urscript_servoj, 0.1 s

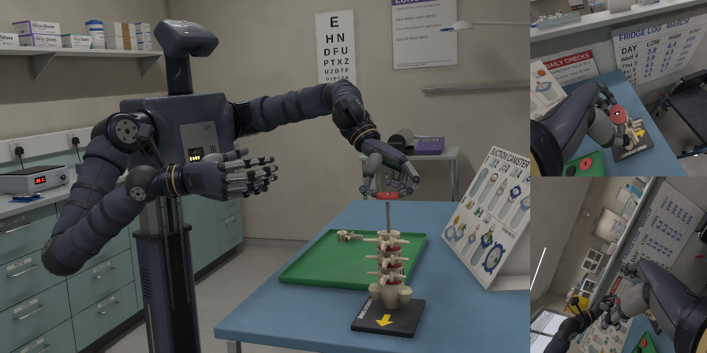R joints 16 41 2 115 -105 33 -101, 578 -237 354, 36 92 17, 93 -35 -9, 96, tips 15 -12 123, 21 106 124, 4 106 125, -13 107 122, -28 104 102. L joints 101 13 -104 68 68 -51 97, 726 -24 245, 16 -46 -87, -95 -32 -1, 26, tips 16 -19 107, 16 -74 108, 6 -45 63, -10 -43 56, -22 -42 51. Torso joints 742. Camera 1306 -936 492, -70 69 -17, 71 70 -7
servoj([0.2738, 0.7081, 0.0411, 2.0082, -1.8318, 0.5780, -1.7621]) # right
rq_move(0) # right
set_thumb([0.015, -0.012, 0.123]) # right
set_index([0.021, 0.106, 0.124]) # right
set_middle([0.004, 0.106, 0.125]) # right
set_ring([-0.013, 0.107, 0.122]) # right
set_little([-0.028, 0.104, 0.102]) # right
servoj([1.7609, 0.2253, -1.8192, 1.1939, 1.1853, -0.8826, 1.7012]) # left
rq_move(186) # left
set_thumb([0.016, -0.019, 0.107]) # left
set_index([0.016, -0.074, 0.108]) # left
set_middle([0.006, -0.045, 0.063]) # left
set_ring([-0.010, -0.043, 0.056]) # left
set_little([-0.022, -0.042, 0.051]) # left
set_torso([0.742])

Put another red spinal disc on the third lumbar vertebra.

servoj([0.2746, 0.7077, 0.0401, 2.0068, -1.8316, 0.5778, -1.7630]) # right
servoj([1.7494, 0.2212, -1.8578, 1.1978, 1.1692, -0.8480, 1.7348]) # left
rq_move(227) # left
set_thumb([0.016, -0.026, 0.105]) # left
set_index([0.017, -0.065, 0.105]) # left
set_ring([-0.011, -0.043, 0.055]) # left
